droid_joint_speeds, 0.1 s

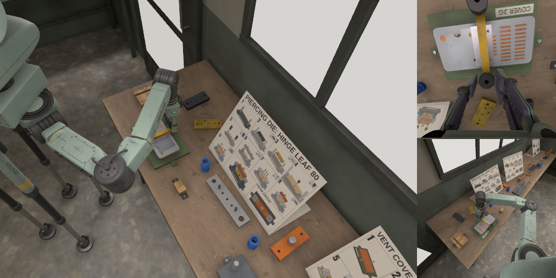R joints 29 96 -77 115 -79 99 -131, 606 209 898, 0 0 -100, -62 78 0, 37. Torso joints 618. Base. Camera 906 -502 1892, -12 56 -82, 97 24 3

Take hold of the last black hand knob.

[-0.02, -0.09, 0.07, 0.01, -0.07, 0.10, -1.80, 0.82, 0.000, 0.000, 0.000, 0.00]
